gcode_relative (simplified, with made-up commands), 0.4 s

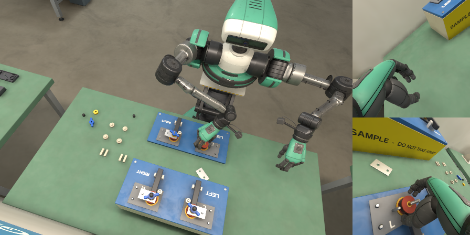R 474 -31 52, 1 2 -100, 70 -71 0, 54, tips 15 12 125, 24 81 126, 7 82 126, -10 39 64, -22 39 58. L 501 302 152, 1 -1 -100, -100 0 -1, 32, tips 15 -23 124, 24 -70 126, 6 -70 126, -10 -40 66, -21 -39 60. Base. Camera 947 -126 990, -52 -8 -85, -27 96 8

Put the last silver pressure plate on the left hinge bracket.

T1 G91 G1 X0.4 Y0.3 Z6.6 A0.0 B0.0 C0.0 S54.5
T1 M100 (ring) 0.1 1.1 1.9
T2 G91 G1 X0.0 Y0.0 Z0.0 A0.0 B0.0 C0.0 S31.9
